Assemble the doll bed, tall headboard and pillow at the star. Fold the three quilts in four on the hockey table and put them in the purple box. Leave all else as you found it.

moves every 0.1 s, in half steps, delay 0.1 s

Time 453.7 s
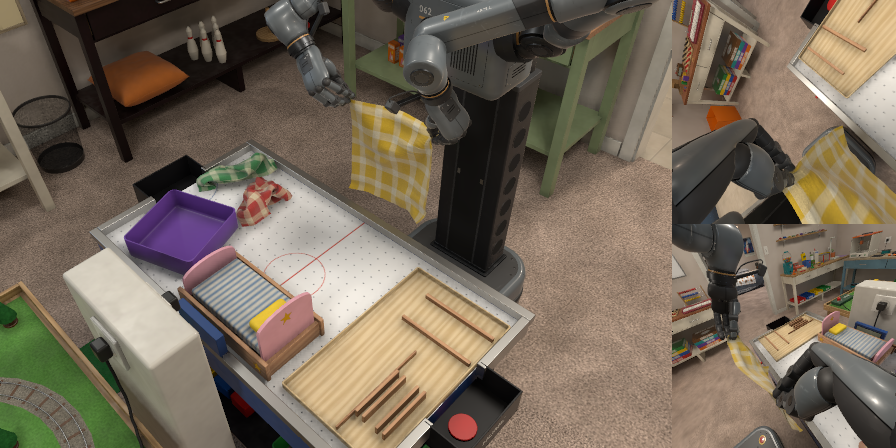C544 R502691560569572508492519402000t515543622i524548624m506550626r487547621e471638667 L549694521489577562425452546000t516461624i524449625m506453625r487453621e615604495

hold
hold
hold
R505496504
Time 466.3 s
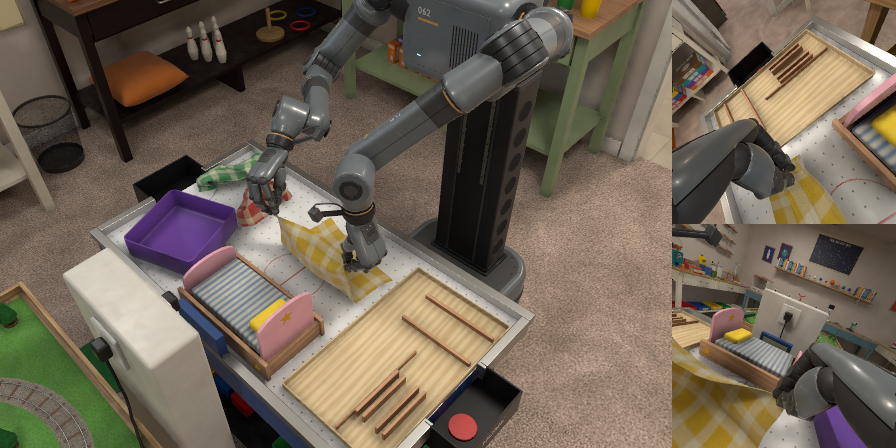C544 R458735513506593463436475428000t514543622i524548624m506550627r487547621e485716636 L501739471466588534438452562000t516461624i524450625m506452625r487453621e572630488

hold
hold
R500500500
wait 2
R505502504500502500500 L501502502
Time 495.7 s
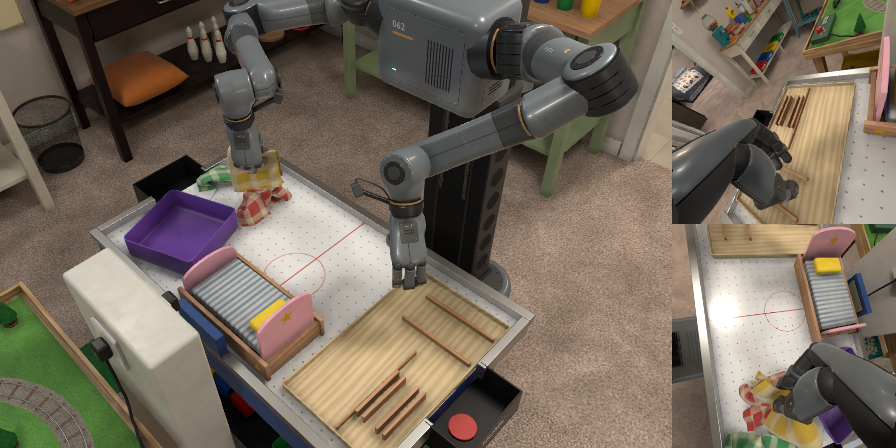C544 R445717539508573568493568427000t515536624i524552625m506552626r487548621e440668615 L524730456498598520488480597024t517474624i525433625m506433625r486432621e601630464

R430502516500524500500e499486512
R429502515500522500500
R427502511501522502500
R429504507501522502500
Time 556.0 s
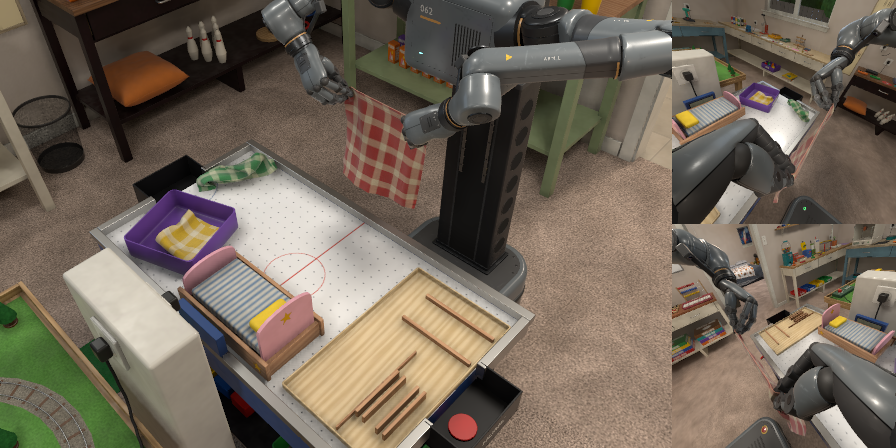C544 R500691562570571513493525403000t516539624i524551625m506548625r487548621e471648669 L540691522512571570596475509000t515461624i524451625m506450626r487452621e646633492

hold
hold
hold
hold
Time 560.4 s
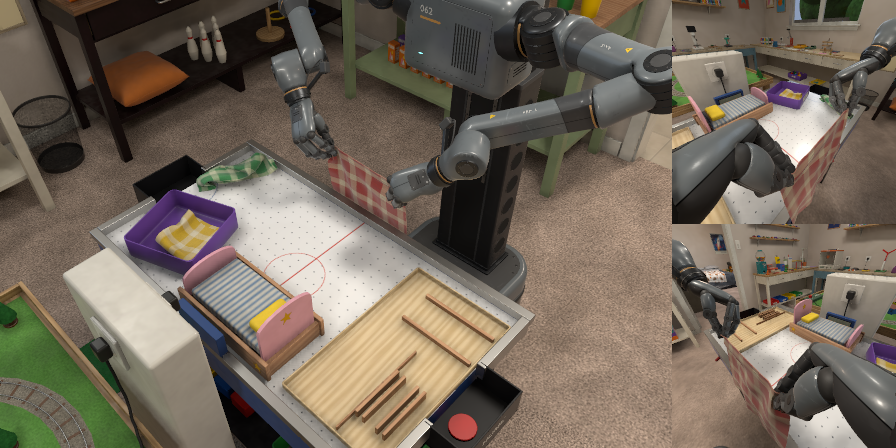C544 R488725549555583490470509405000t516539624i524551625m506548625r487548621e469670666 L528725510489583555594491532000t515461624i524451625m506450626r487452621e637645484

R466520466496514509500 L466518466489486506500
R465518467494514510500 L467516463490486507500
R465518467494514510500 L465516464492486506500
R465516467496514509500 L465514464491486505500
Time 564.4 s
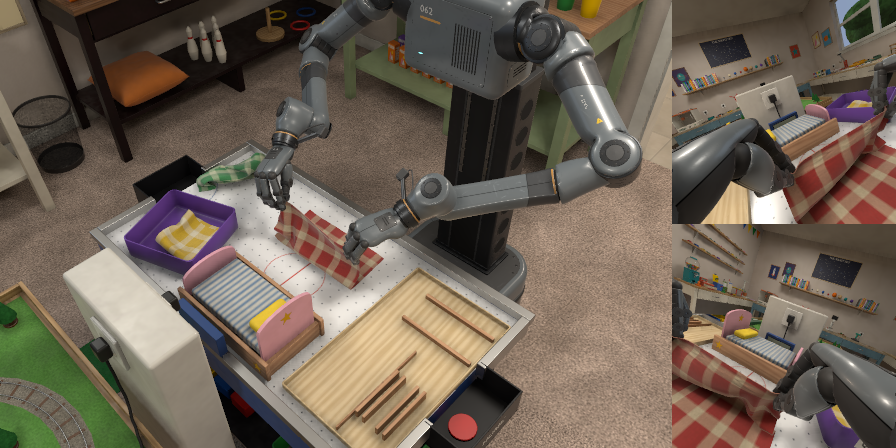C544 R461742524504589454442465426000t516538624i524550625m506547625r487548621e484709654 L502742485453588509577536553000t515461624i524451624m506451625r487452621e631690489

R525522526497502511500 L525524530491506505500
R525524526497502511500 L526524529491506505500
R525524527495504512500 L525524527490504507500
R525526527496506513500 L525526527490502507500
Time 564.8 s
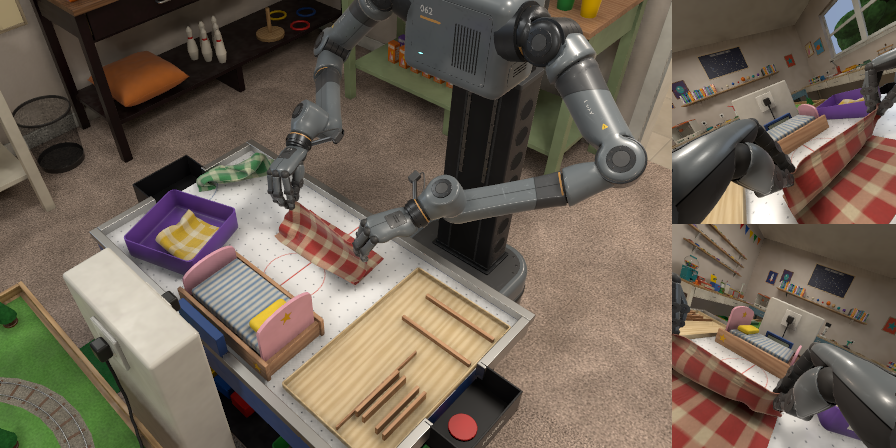C544 R465746529497588452444459428000t516538624i524550625m506547625r487548621e492713658 L507746490451587505577541548000t515461624i524451624m506451625r487452621e636695493

R526528525496508513500 L525528527490502507500e528538546
R526530525495508512500 L525528526490500507500e529538551
R525530523495508512500 L524530524489500506500e527544560
R524530524495506512500 L522528525489500506500e526546568
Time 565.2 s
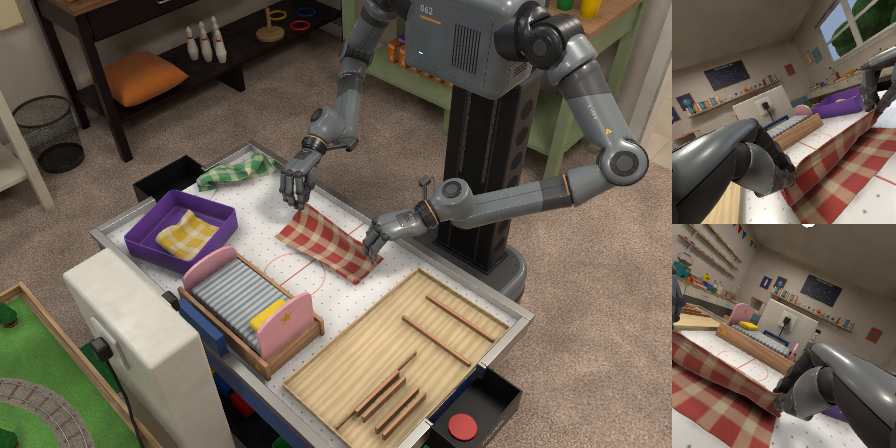C544 R471753535485585449444450434000t516538624i524550625m506547624r487548621e514722662 L513753496446584498575549544000t515461624i524451624m506451625r487452621e644706507

R522526520495506512500 L518524522492500506500e522540568
R517522516496504509500 L517522516494500505500
R513516511497504506500 L512518510495500503500
R507512510 L508514507496500502500
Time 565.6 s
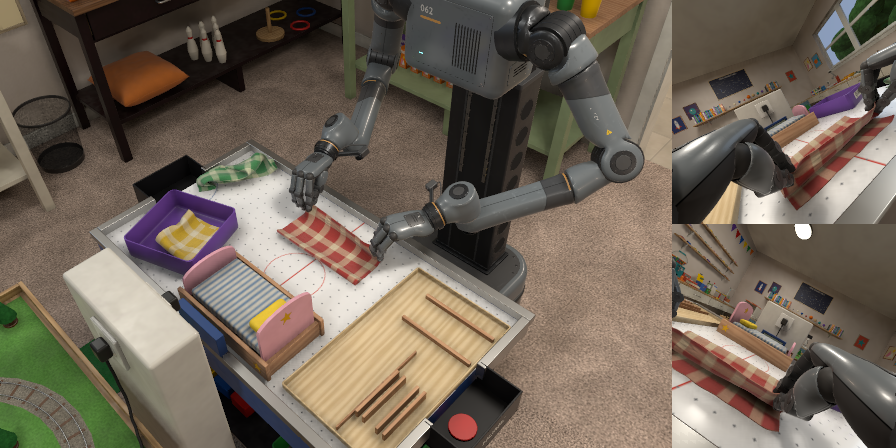C544 R475757539478582447446445437000t516538624i524550625m506547624r487548621e529724662 L516757500443582494573554541000t515461624i524451624m506451625r487452621e647712518

R505508504499502503500
L501502502
hold
hold
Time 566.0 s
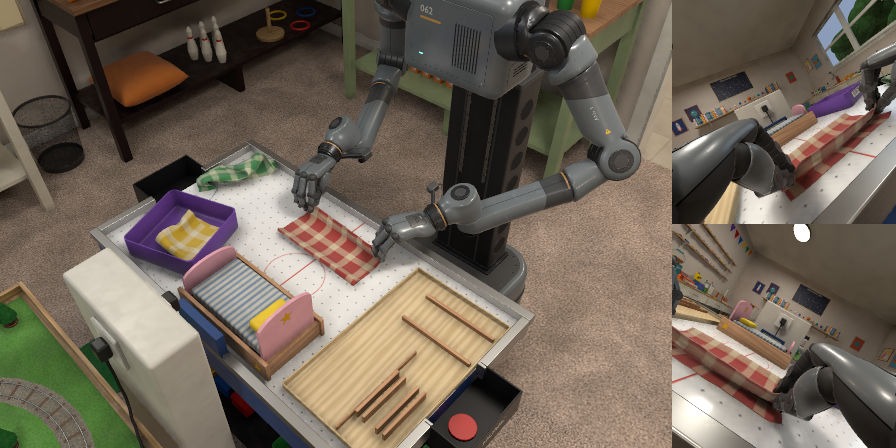C544 R476759539476581447446443438000t516538624i524550625m506547624r487548621e536725660 L517759500443582493573555541000t515461624i524451624m506451625r487452621e648715524

hold
R495494496 L495494496
R491488491501498497500 L491488491
R486482487503498496500 L486482487501500497500
R482478482503498496500 L482476482503500496500
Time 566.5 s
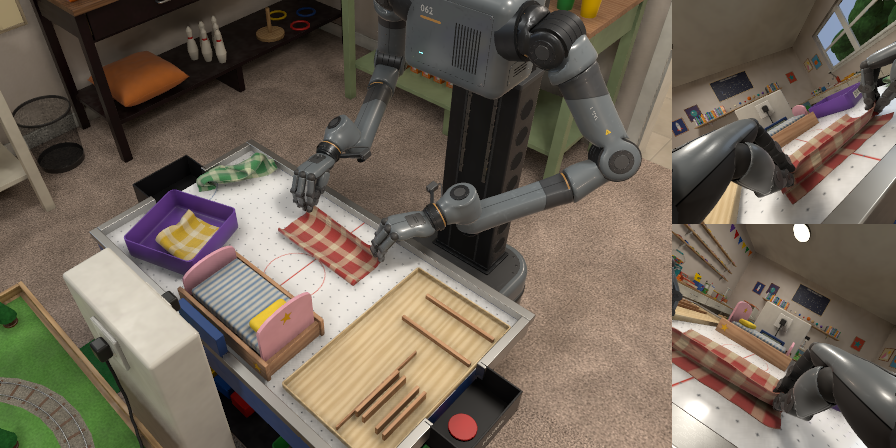C544 R475757538477582447446444437000t516538624i524550625m506547624r487548621e533725661 L516757499443582493573555541000t515461624i524451624m506451625r487452621e647714521

R477470478502498495500 L477470478505500497500
R473466474503498494500 L475468473507498496500
R472464472505496493500 L471464470506498495500
R469466471504496491500e408478487 L471466470506498495500
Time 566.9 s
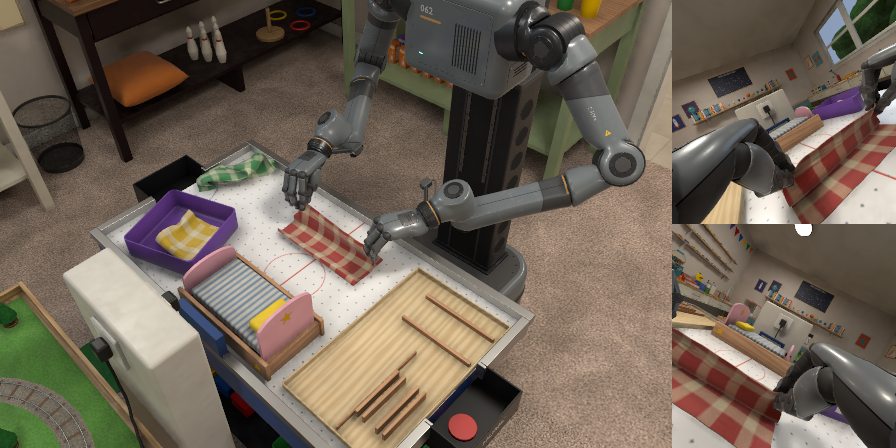C544 R470752534481583448445447436000t516538624i524550625m506547624r487548621e517723660 L511752495445583496574552543000t515461624i524451624m506451625r487452621e643707508

R469466471503496489500 L471466470508498494500
R469466471505494488500 L471466470510498493500
R471468470508492485500 L471468470513498491500
R472474472509492482500 L475474473514496488500
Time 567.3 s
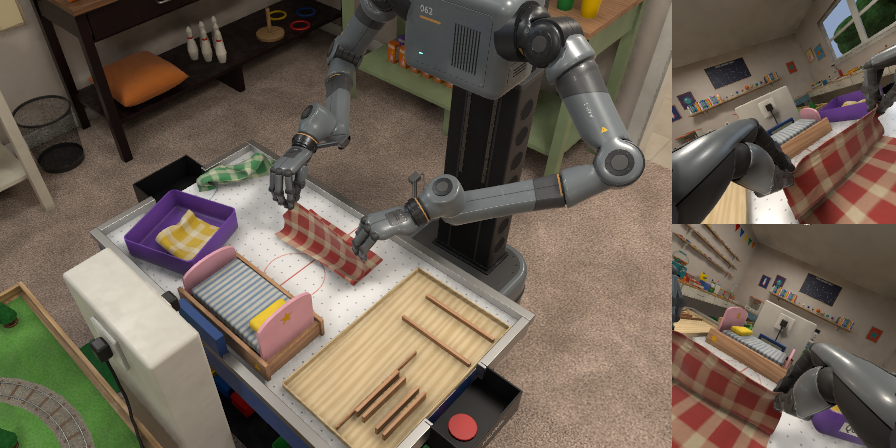C544 R464744527489586451443454432000t516538624i524550625m506547625r487548621e498718656 L505744488449586500576545547000t515461624i524451624m506451625r487452621e636698495

R485492488505494488500 L485492485508498494500
R501510502501498497500 L501512502502502499500
R517526516496502505500 L515528515496504505500
R523536522494504510500 L522536520491504509500e525546539
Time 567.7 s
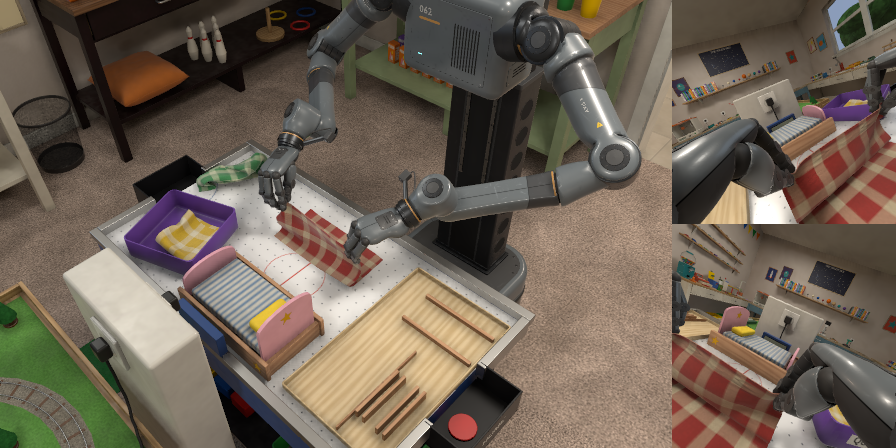C544 R461743524498589454443461428000t516538624i524550625m506547625r487548621e488713653 L502743485453588506577538550000t515461624i524451624m506451625r487452621e632692490

R525542526494506514500 L526542525488504511500
R526542525492506515500 L525542527487504509500
R529540525492508515500 L526538529487502509500
R528536528493508517500 L528534528487500509500
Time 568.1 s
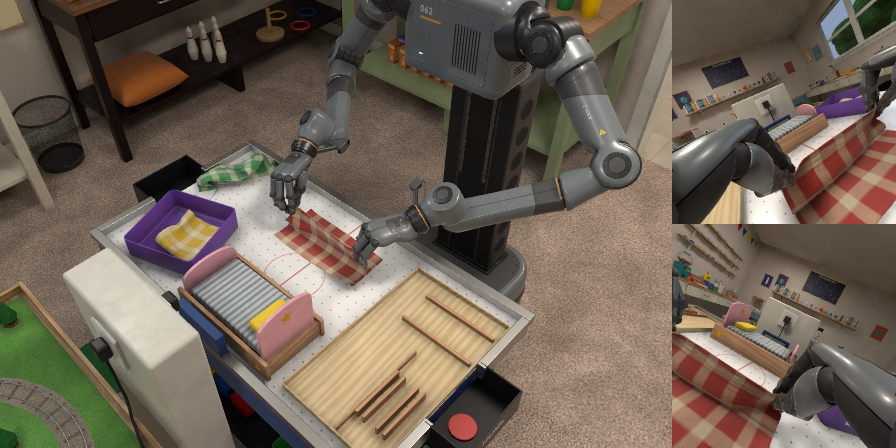C544 R466752530487585449444451433000t516538624i524550625m506547625r487548621e510723658 L507752491447585499576548544000t515461624i524451624m506451625r487452621e639707505

R527530526494508514500 L526530525489498506500
R523524522495506512500 L522524520491498505500
R517518516497506508500e574508491 L515516517494500505500
R511514512499504507500 L511514512495500503500
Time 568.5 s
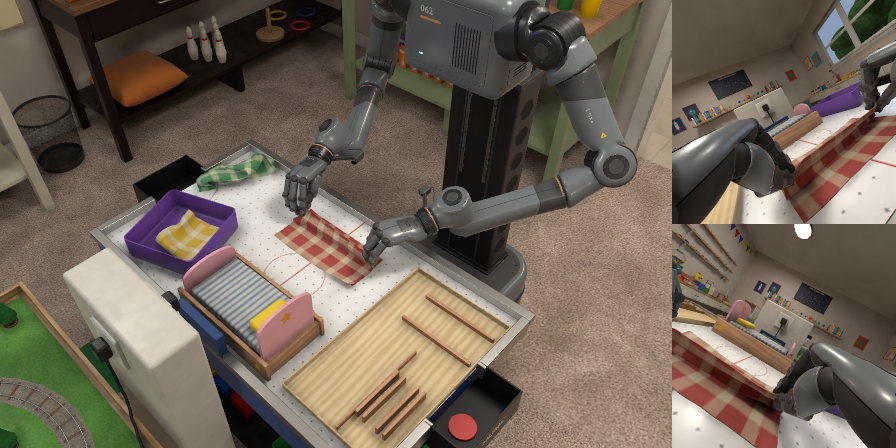C544 R471757534477582447446444437000t516538624i524550625m506547624r487548621e528726657 L512757495443582493573554541000t515461624i524451624m506451625r487452621e643715518

R505506506 L505508506
R501502502
hold
hold
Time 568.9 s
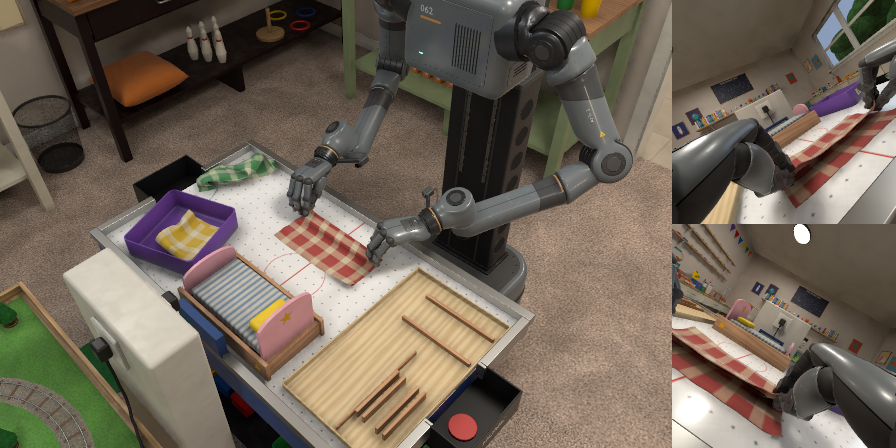C544 R473759536473581447447442438000t516538624i524550625m506547624r487548621e535727656 L514759497442581491573556539000t515461624i524451624m506451625r487452621e644718525

hold
R505502506 L507500505
R513502511 L513500511
R510502511
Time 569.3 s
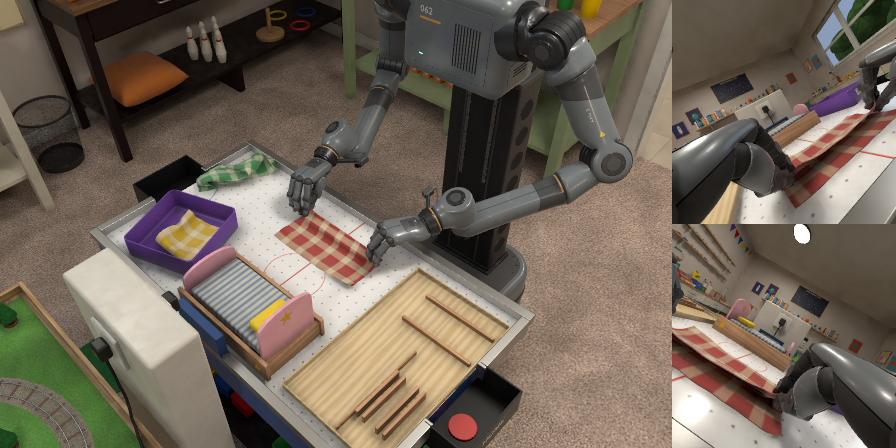C544 R473759536474581447447442438000t516538624i524550625m506547624r487548621e536727656 L514759497442581491573556539000t515461624i524451624m506451625r487452621e645718525

hold
L500500500
hold
L500500500
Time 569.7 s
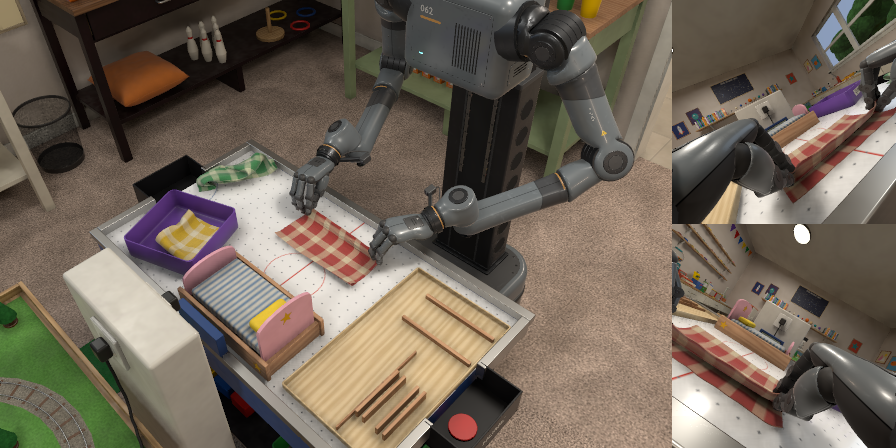C544 R474760538474581447447442438000t516538624i524550625m506547624r487548621e538726657 L515759499442581491573556539000t515461624i524451624m506451625r487452621e646718527

Rt503525490i499486494m500495497r500501500 Lt504476490i499513494m500507496r500499500
Rt502512495i500497498m500504499r499508501 Lt503489495i500499499m500498498r499492501
Rt501496498i501511501m500515500r499513501 Lt502505499i501488501m500491499r499485501
Rt501488499i502516500m500519500r499515500 Lt502512500i502484501m500486500r498483500
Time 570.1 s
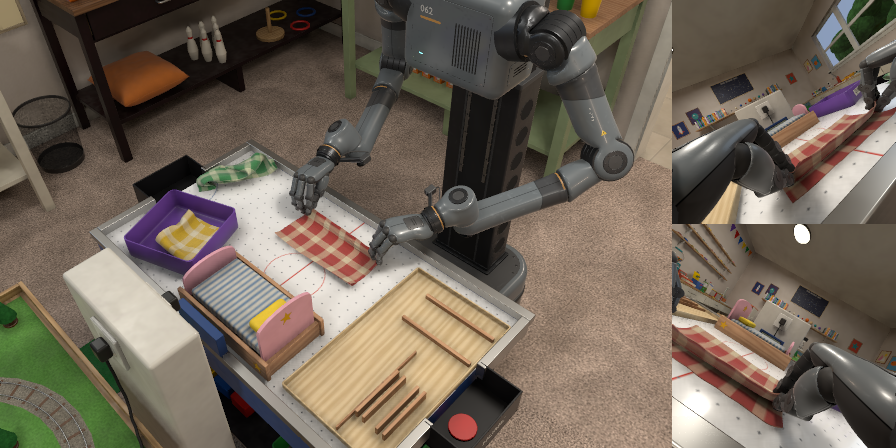C544 R474759538474581447447442438000t516538624i524550625m506548624r487550621e538726657 L515759499442581491573556539000t515461624i524450625m506450625r487450621e646718527

Rt501486500i502516500m500517500r499509499 Lt501515500i502483500m500486499
Ri501510499m500509500r499508499 Lt500510500i501491499m500490500r499493499
Rt500496500m500503500 Lt500504500i500497499
Rt499500500i500500499m500500501 Lr500499500
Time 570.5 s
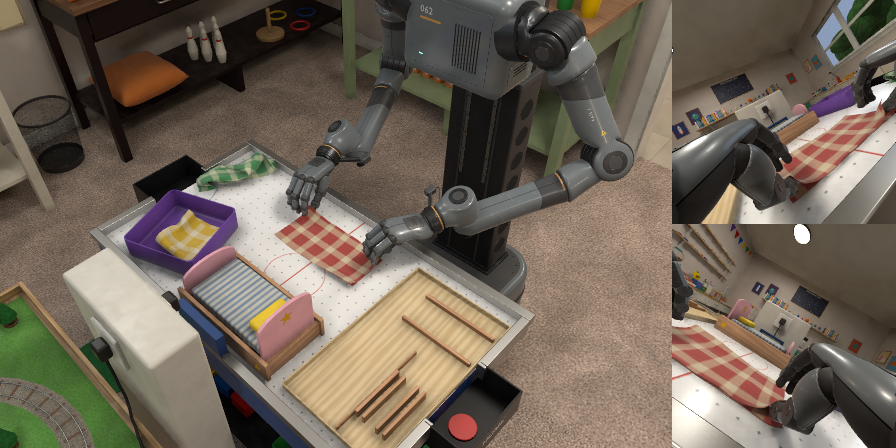C544 R474759538474581447447442438024t517526623i525567625m506568624r486564621e538726657 L515759499442581491573556539023t517473623i525432625m506434624r486434621e646718527

Ri500499500
hold
Rm500499500
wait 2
R503492501 L501494502e504494491
R504482503 L505486504e509486482
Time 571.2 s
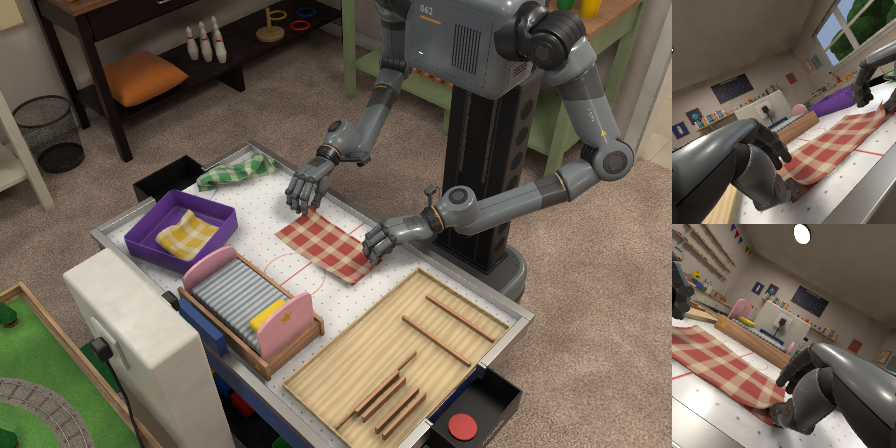C544 R474759538474581447447442438024t516526623i525567624m506567625r486567621e538726657 L515759499442581491573556539025t517474623i525433624m506433624r486433621e646718527

R505474506 L505476506e513480473
R508466507500498500500 L508468507e516472465
R511462508506492499500 L511456508508502498500e518452443
R511460508512484498500 L517448507516504496500e520432426
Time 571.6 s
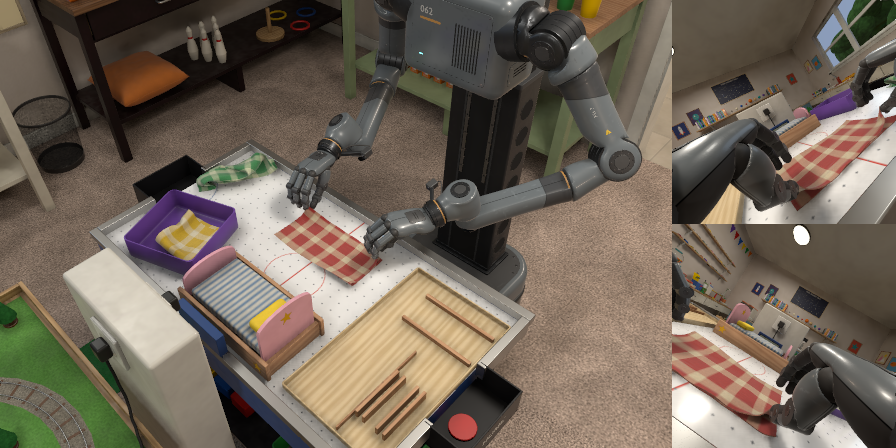C544 R476753539474581447447442438024t516526623i525567624m506567625r486567621e530724664 L517753500442581491573556540025t517474623i525433624m506433624r486433621e649711518

R514464506516478496500 L523448501520506494500
R516468505518474495500 L527452495520508492500
R517470502518474495500 L531452491520508492500
R519472501516476496500 L536454486521506493500
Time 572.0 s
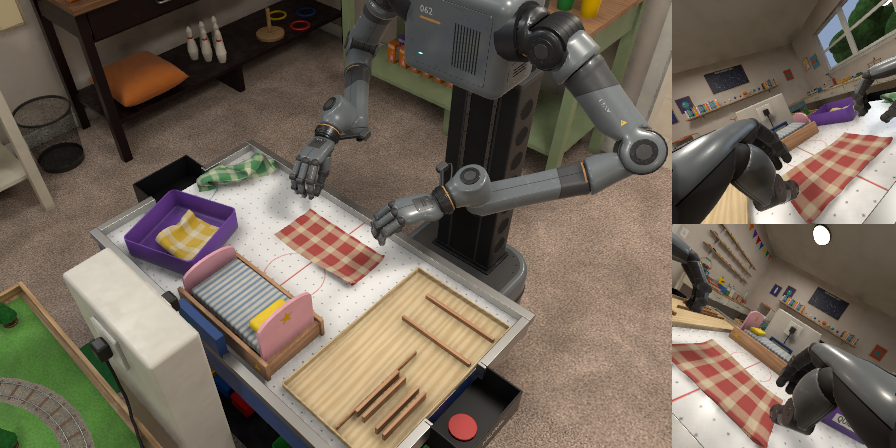C544 R479747540483586453456450425024t516526623i525567624m506567625r486567621e510716670 L521743501445584504576548543025t517474623i525433624m506433624r486433621e653698507

R520476499516478496500 L538460482520506494500
R521478496516480496500 L539464480519506493500
R520482494514480497500 L539466475517506493500
R520484494514480497500 L542468472518506495500
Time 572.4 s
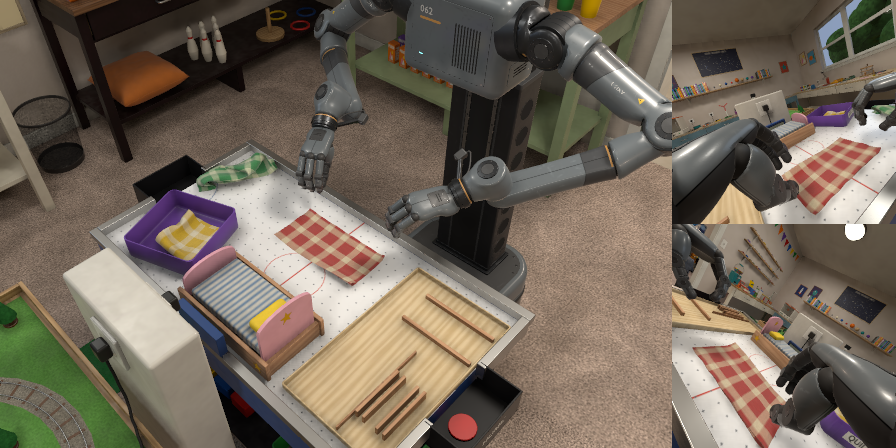C544 R483741541492592462468461413024t516526623i525567624m506567625r486567621e491704670 L529735498450585519581537546025t517474623i525433624m506433624r486433621e658679500

R519486493514482497500 L543472471516506496500
R519488493512482498500 L543474471515506494500
R519492493512482496500 L542476469515504494500
R519494493512484496500 L542480469513504495500
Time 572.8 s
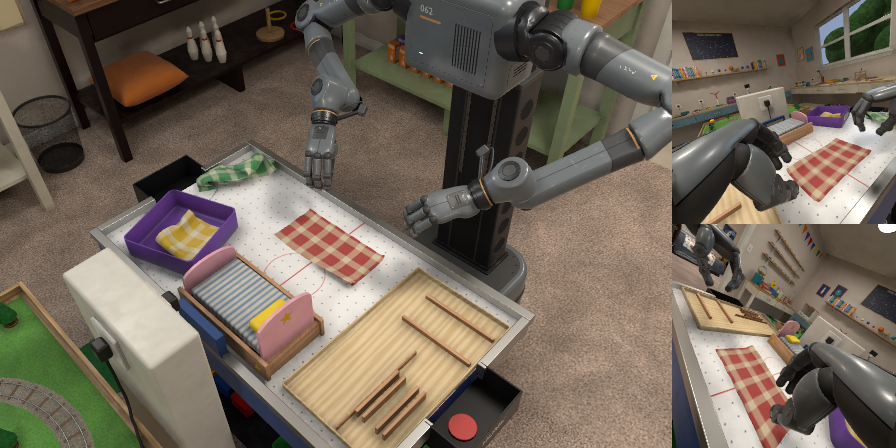C544 R487739539498596471481471406024t516526623i525567624m506567625r486567621e479695665 L539728492454583531584529547025t517474623i525433624m506433624r486433621e663665501

R516496492510486497500 L537484472512504496500
R513496491508488498500 L533488476510504497500
R511498494506492499500 L524492481507502496500
R507498496 L516494487505502497500
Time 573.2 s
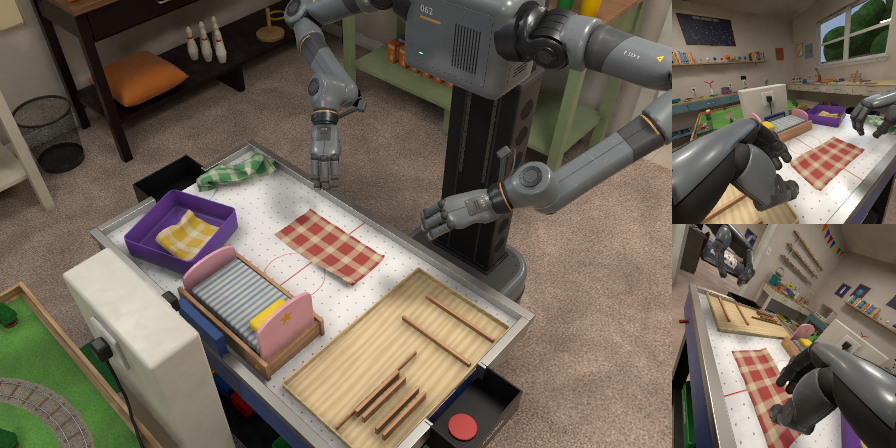C544 R491738538503598479491479403024t516526623i525567624m506567625r486567621e472690660 L548724486458581541586522547025t517474623i525433624m506433624r486433621e665654503

R504500498502498499500 L508496494
R502500499
hold
hold
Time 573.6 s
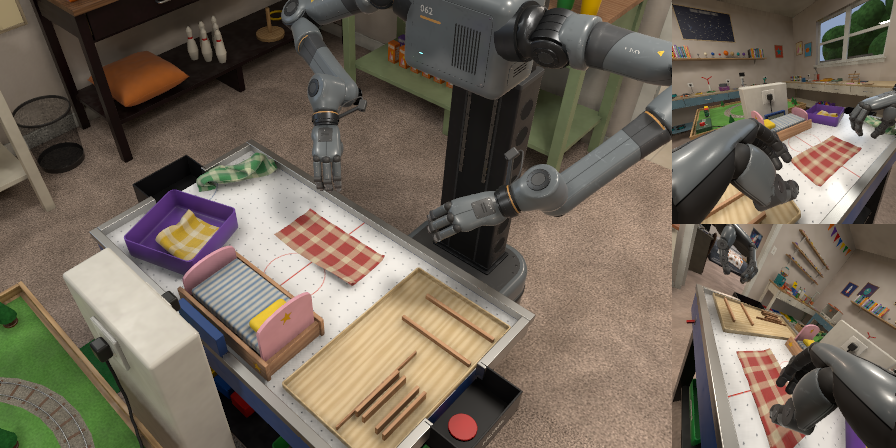C544 R492738538504598480492480402024t516526623i525567624m506567625r486567621e472690659 L549723484459581542586520546025t517474623i525433624m506433624r486433621e665653503

B504500500
B516500500
B532500500
B544500501
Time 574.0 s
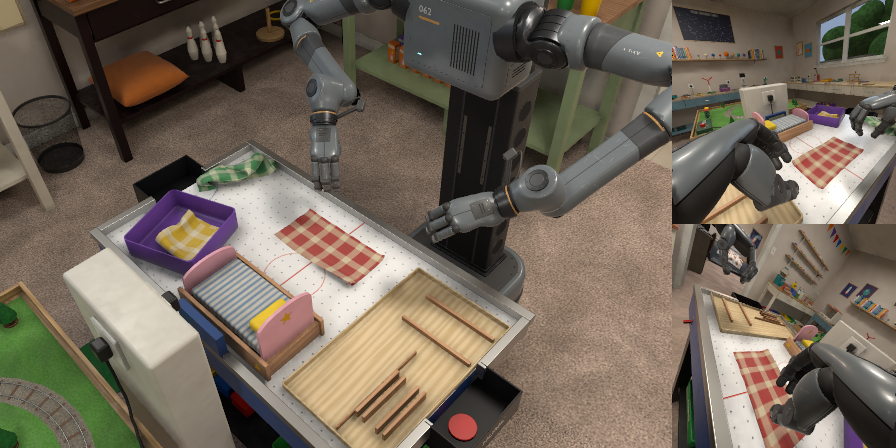C544 R488737534503598479492480402024t516526623i525567624m506567625r486567621e467690654 L546723481458581542586521546025t517474623i525433624m506433624r486433621e660653498

B548500501
B543500501
B530500500
B513500500
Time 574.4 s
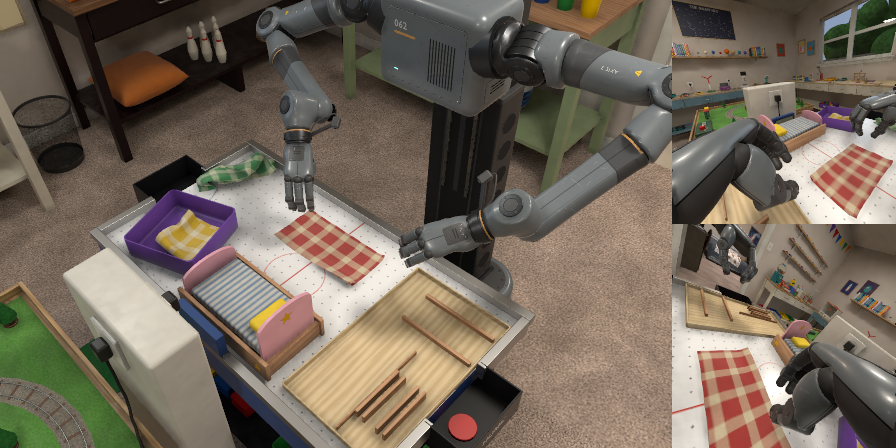C544 R475739520504598480492481402024t516526623i525567624m506567625r486567621e457690643 L533724467459581543586520546025t517474623i525433624m506433624r486433621e650653488

hold
hold
hold
hold
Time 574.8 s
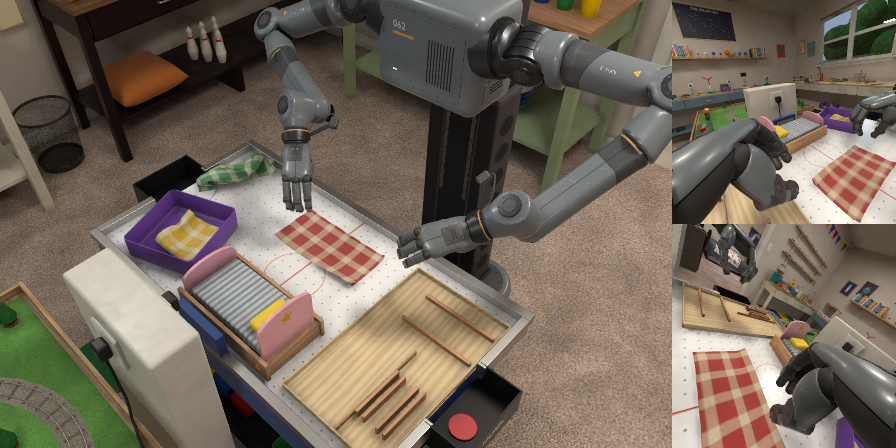C544 R475738520503598480492480402024t516526623i525567624m506567625r486567621e454690641 L533723467458581542586520546025t517474623i525433624m506433624r486433621e647653485

hold
hold
hold
hold
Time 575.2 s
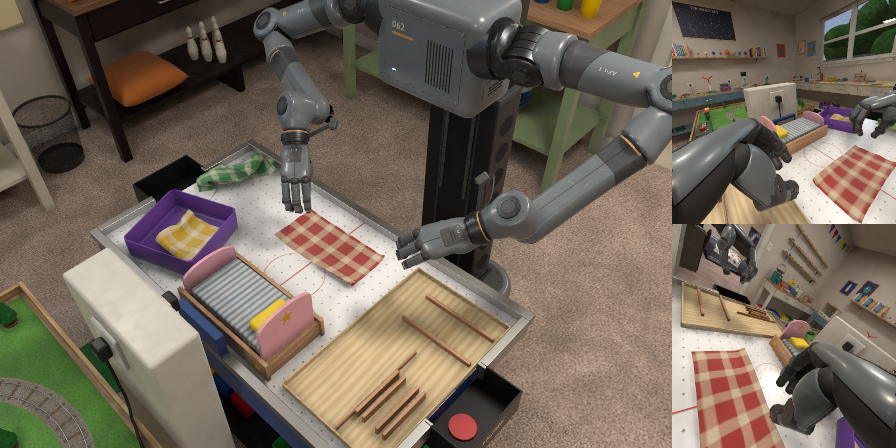C544 R475738520504598480492480402024t516526623i525567624m506567625r486567621e454690641 L532723467459581542586520546025t517474623i525433624m506433624r486433621e647653485

hold
R504500498500496500500t500497500i500503500m500503500r500503500
R508500498503490501500t500491500i501509500m500509500r499509500
R513500495504484503500t500486500i501514500m500514500r499512501
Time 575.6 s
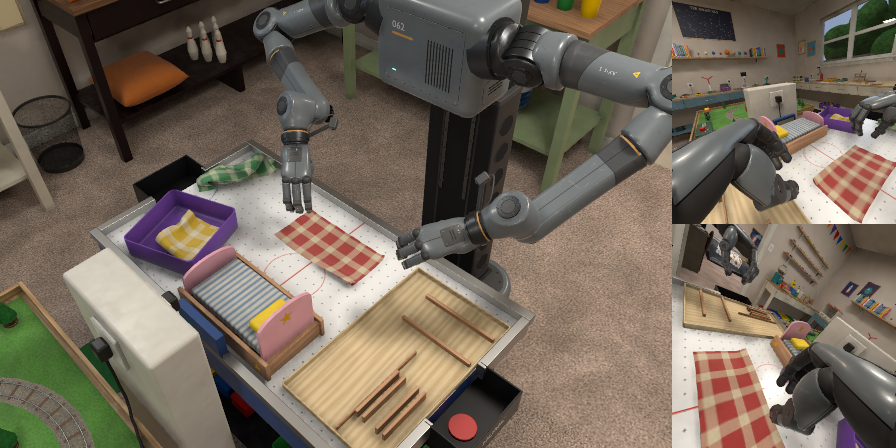C544 R476738519504598481496481402030t516523624i526570624m506570625r485570621e454689640 L532723467459581542586520546025t517474623i525433624m506433624r486433621e647653485

R517502493504480503500t500483500i502517500m500515500r499513501
R519504493505474504500t500484500i502516500m500516500r499515500
R521506493506470503500r499512500
R523508492506468503500
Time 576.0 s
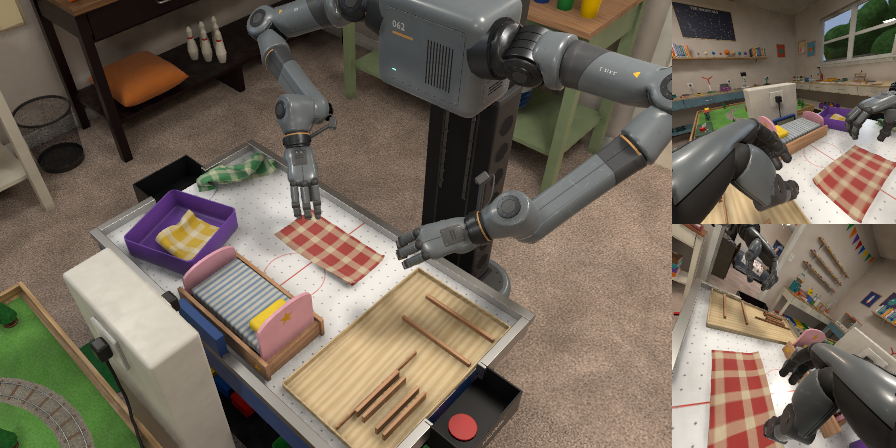C544 R479739518504599484512484402065t516506624i527588625m506587625r484586621e451686637 L532723467459581542586520546025t517474623i525433624m506433624r486433621e647653485

R522510491506468503500
R520512492506466503500
R520514492506466503500
R519516493505468504500
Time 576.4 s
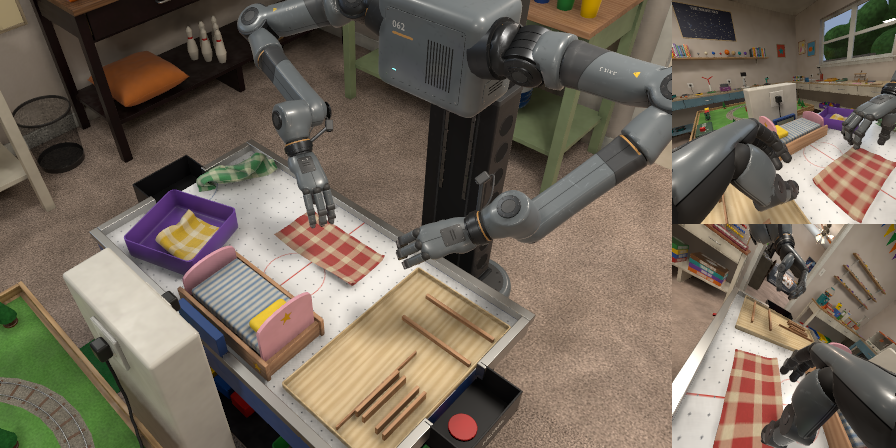C544 R484741517504599490536489407071t516503624i528591624m506591625r483591621e446681629 L532723467459581542586520546025t517474623i525433624m506433624r486433621e647653485

R517516493505468504500
R514518493507468505500
R513520491507468505500
R511522492506468503500
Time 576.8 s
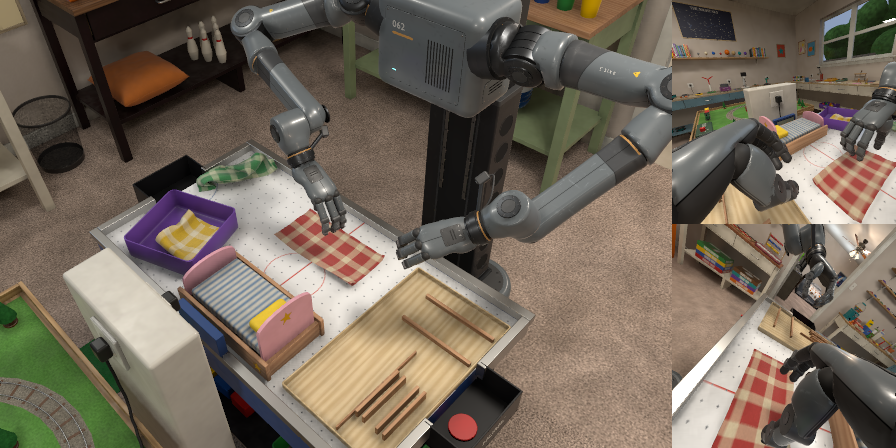C544 R488746515502600496560496420071t516503624i528591624m506591625r483591621e443678617 L532723467459581542586520546025t517474623i525433624m506433624r486433621e647653485

R510524493506468503500
R508532494505476504500
R506542495504486503500
R505544497
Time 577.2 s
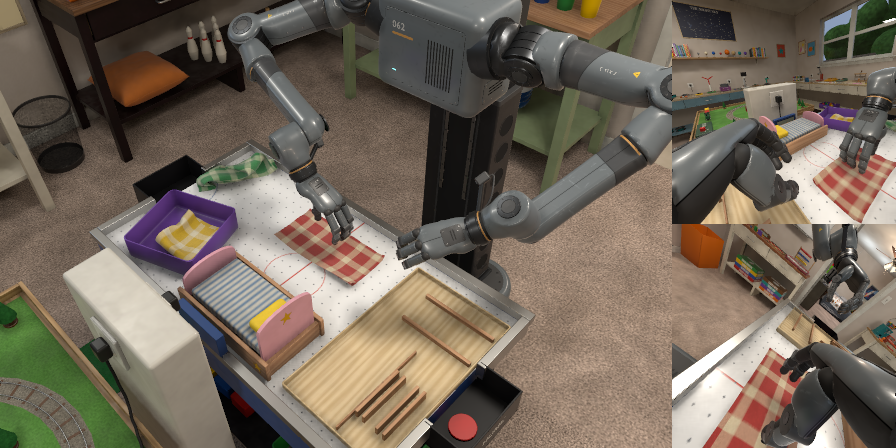C544 R489753514500600500573500432071t516503624i528591624m506591625r483591621e443680609 L532723467459581542586520546025t517474623i525433624m506433624r486433621e647653485

R504538498
R502528499
R501520497
hold
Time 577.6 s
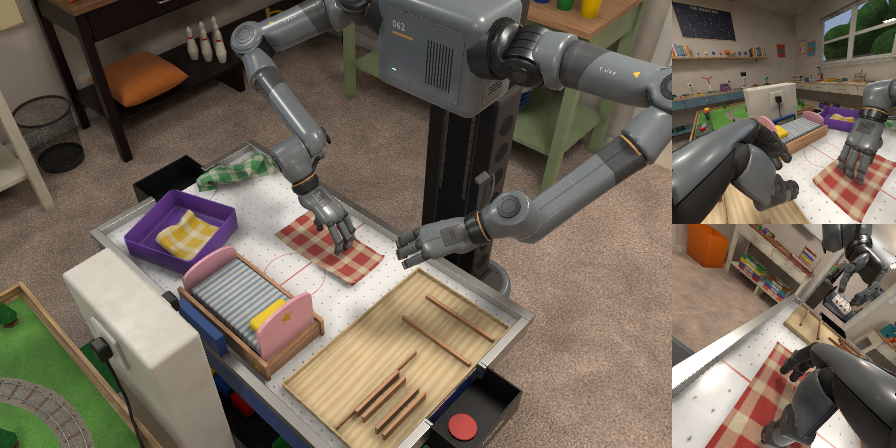C544 R490759513500600501573500432071t516503624i528591624m506591625r483591621e444684608 L532723467459581542586520546025t517474623i525433624m506433624r486433621e647653485

R500504500
hold
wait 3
R500504500
R500508500
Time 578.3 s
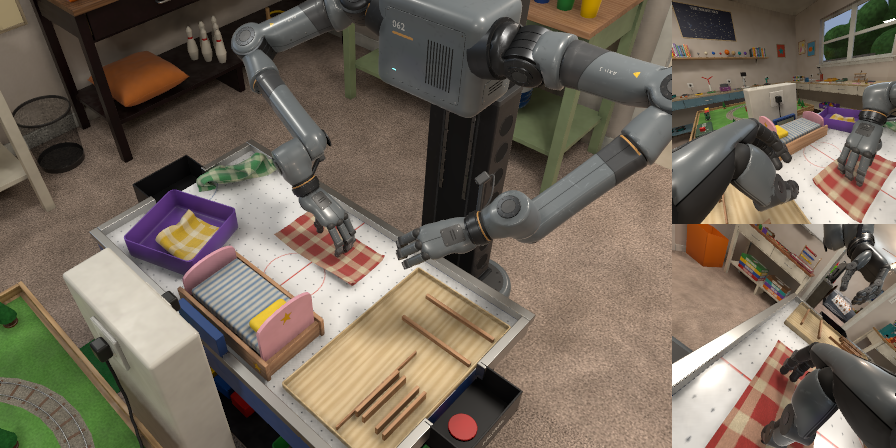C544 R490760513500600500573500432071t516503624i528591624m506591625r483591621e444684608 L532723467459581542586520546025t517474623i525433624m506433624r486433621e647653485

R501508502
R501508502
R500508500
R500508500
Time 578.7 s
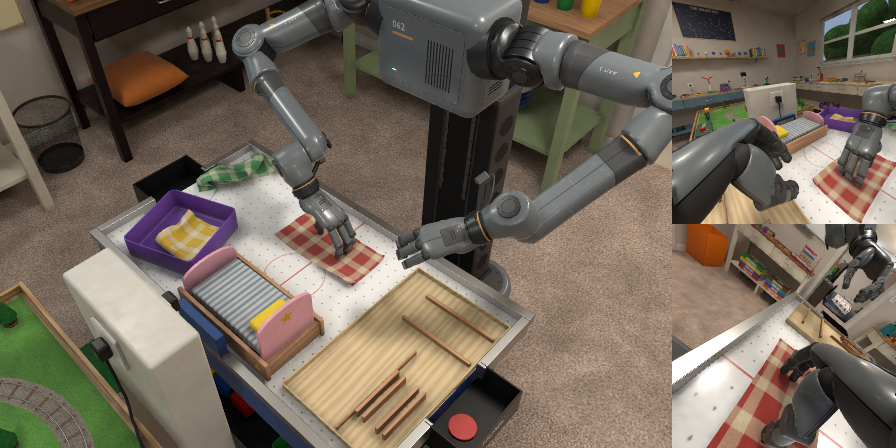C544 R490762513500600501573501432071t516503624i528591624m506591625r483591621e444685608 L532723467459581542586520546025t517474623i525433624m506433624r486433621e647653485

R500506500
R500508500
R500508500500500500500m500501500
hold
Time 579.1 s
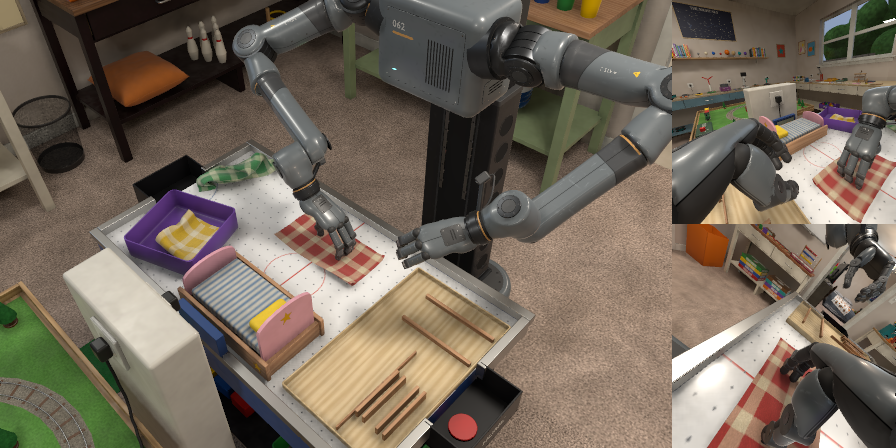C544 R490763513500600500573500432071t516502623i528591624m506590624r483591621e445685608 L532723467459581542586520546025t517474623i525433624m506433624r486433621e647653485

Rt501500500m500502500
hold
Rm500503501
hold
R497506504t500506500i499494500m500495501r500496499
R496508505
R494508505t500506500i499494500r500496500
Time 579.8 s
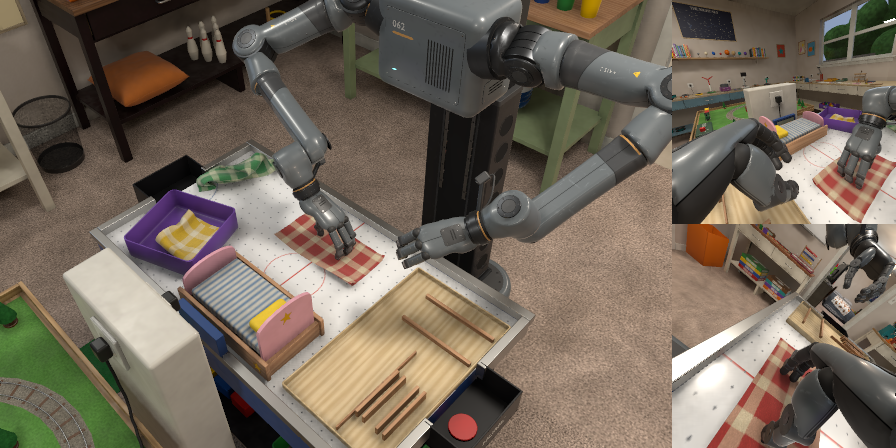C544 R490763513500600499574500432068t516504623i527588624m506590624r484589621e445685608 L532723467458581542586520546025t517474623i525433624m506433624r486433621e647653485

R492508506t500506500i499494500m500495500r500495500
R492508506t500506500i499495500m500495500r500495500
R493508508t500506500i499495500m500495500r500495500
R493508508t500505500i500495500m500495500r500495500
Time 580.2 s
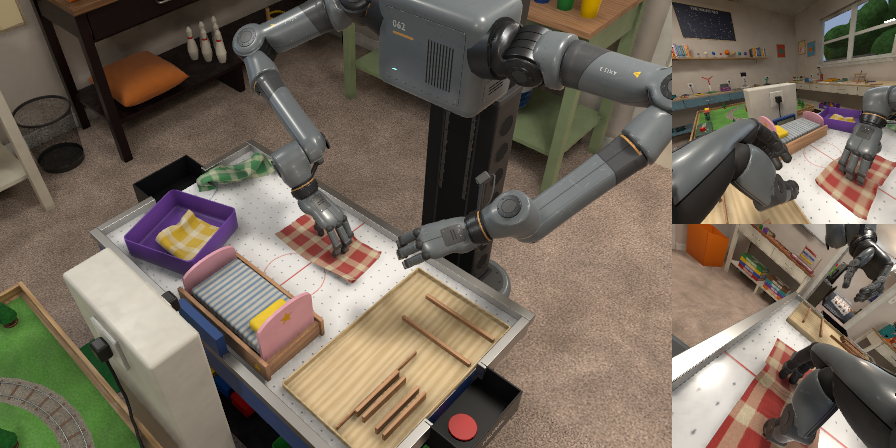C544 R489763514500600500573500432058t517509623i527581624m506585624r484583621e444685609 L532723467458581542586520546025t517474623i525433624m506433624r486433621e647653485

R492506506t500505500i500495500m500495500r500495500
R492508506t500505500i500495500m500495500r500495500
R492508506t500505500i500495500m500495500r500495500
R493508508i500495500m500495500r500495500
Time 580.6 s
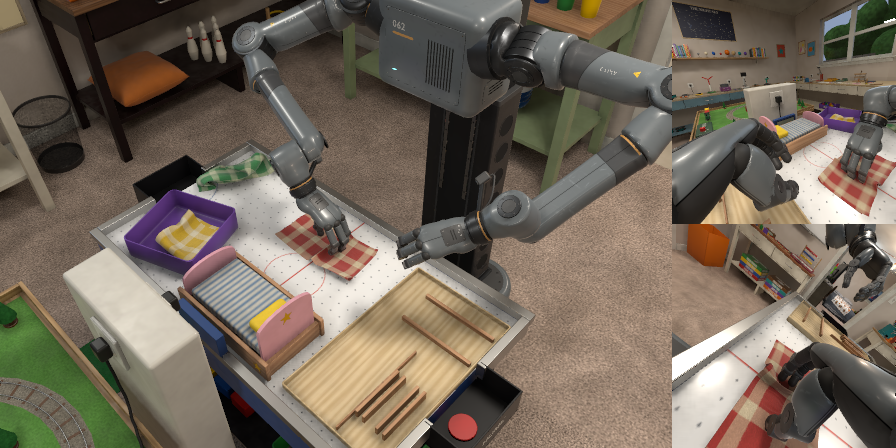C544 R488763515500600500573500432048t517514623i526577625m506580624r485577621e444684609 L532723467458581542586520546025t517474623i525433624m506433624r486433621e647653485

R495508507t500504500i500495500m500496500r500495500
R495508507t500503500i500495500m500496500r500495500
R493508508t500504500i500495500m500496500r500495500
R493508508i500495500m500496500r500495500
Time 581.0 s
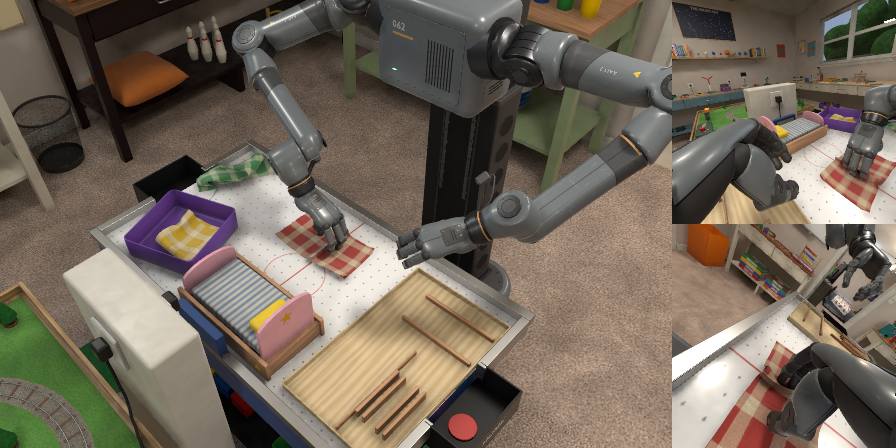C544 R487763516500600500573500432039t517518623i526572625m506575624r485571621e444684610 L532723467458581542586520546025t517474623i525433624m506433624r486433621e647653485

R493508508t500503500i500495500m500496500r500495500
R493508508t500503501i500495500m500496501r500495500
R490508507t500503501i500495500m500496501r500495500
R490508507t500503501i499494500m500495500r500495500
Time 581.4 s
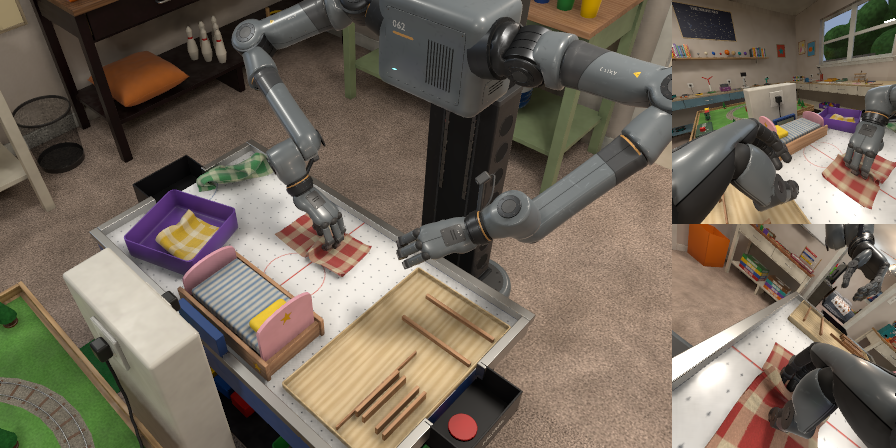C544 R486763517500600499573500432030t517523623i525568625m506571625r486565621e444683611 L532723467458581542586520546025t517474623i525433624m506433624r486433621e647653485

R491508509t500504500i499494500m500494500r500495500
R493508508t500504500i499494500m500495500r500495500
R493510508t500503500i499494500m500495500r500495500
R493508508t500503501i499494500m500495500r500495500
